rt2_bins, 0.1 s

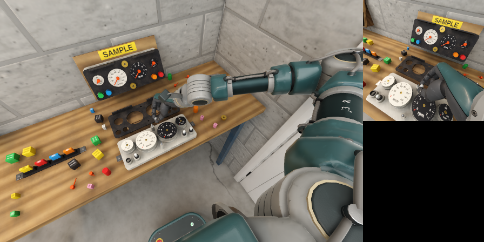R 475 -99 114, -8 46 -89, 99 17 0, 0, tips 15 37 124, 16 57 125, 7 45 63, -10 43 56, -22 42 51. Base. Camera 118 -36 598, 52 -24 -82, -43 -90 0

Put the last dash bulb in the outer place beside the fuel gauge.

0 118 145 126 128 128 140 255 128 128 128 128 128 128 128 128 128 128 128 128 128 128 128 128 128 128
